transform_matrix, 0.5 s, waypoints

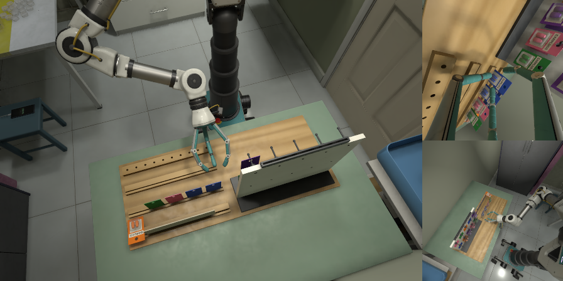R 538 -123 68, 76 13 -63, 63 9 77, 40, tips 0 -9 200, 30 18 200, -31 17 200. Base. Camera 851 -149 889, -44 3 -90, 13 99 -4
matrix: -0.156 0.626 0.764 0.538 0.988 0.092 0.126 -0.123 0.009 0.774 -0.633 0.068; gripper: 0.040; thumb: 0.000 -0.009 0.200; index: 0.030 0.018 0.200; middle: -0.031 0.017 0.200
base: 0.000 0.000 0.000

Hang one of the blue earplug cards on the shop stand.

matrix: -0.147 0.662 0.735 0.552 0.989 0.095 0.113 -0.147 0.005 0.744 -0.668 0.055; index: 0.030 0.017 0.200
